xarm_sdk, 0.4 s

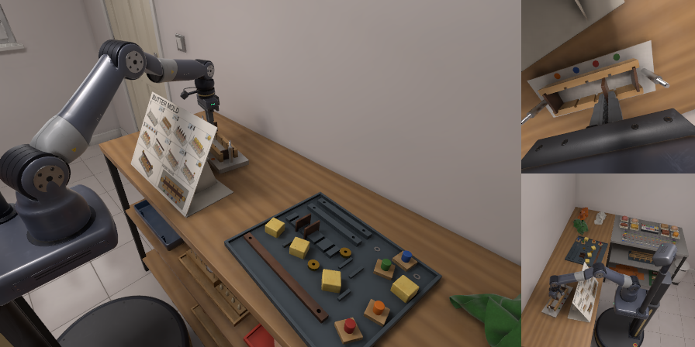R 673 188 115, 4 -1 -100, 19 98 0, 5. Base. Camera 70 -799 649, 55 61 -57, 74 -67 0
arm.set_servo_cartesian([672.7, 187.7, 114.7, 179.9, 2.1, 169.1])
arm.set_gripper_position(38)
base.move(0.0, 0.0, 0.0)

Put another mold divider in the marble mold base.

arm.set_servo_cartesian([672.7, 190.3, 113.9, 180.0, 2.1, 169.2])
arm.set_gripper_position(0)
